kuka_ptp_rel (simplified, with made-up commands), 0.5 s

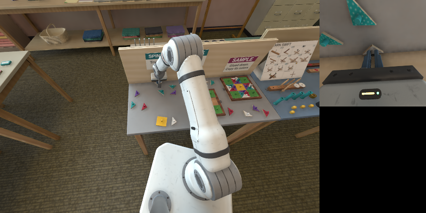R joints -32 53 89 -14 18 23, 647 351 28, 35 13 -93, -36 93 0, 9. Torso joints 539. Base. Camera -9 168 736, 52 14 -84, 25 -97 0

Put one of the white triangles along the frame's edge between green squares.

PTP_REL {A1 5.51, A2 -8.44, A3 8.30, A4 6.58, A5 -0.43, A6 -11.39}
GRIP(0.0)
